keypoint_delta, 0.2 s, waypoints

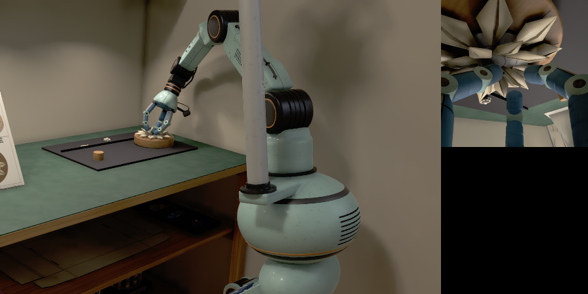R -206 454 1887, -35 86 -37, -7 -42 -91, 25, tips 0 -22 146, 17 10 146, -17 10 146. Base. Camera 518, 2 25 97, 100 -9 0

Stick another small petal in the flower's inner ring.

R500490502500503505500499496t500493502i500500500m500500500 B501500500
